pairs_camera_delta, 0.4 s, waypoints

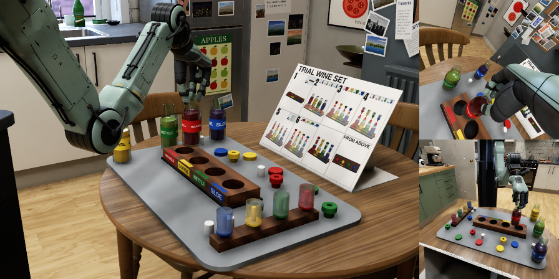R -54 -123 1341, 0 94 34, 52 -29 80, 24, tips 19 36 148, 32 77 150, 8 81 149, -13 52 67. Base. Camera 576, 0 -94 -35

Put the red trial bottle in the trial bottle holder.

position x=-24 y=+5 z=+25 rotation rx=+0.5 ry=-2.2 rz=-0.8 grip=-15 thumb thumb_x=+5 thumb_y=+35 thumb_z=-14 index index_x=-4 index_y=-20 index_z=-7 middle middle_x=-1 middle_y=-16 middle_z=-6 ring ring_x=+0 ring_y=+0 ring_z=+0 | base forward=+0 left=+0 turn_left=+0.0
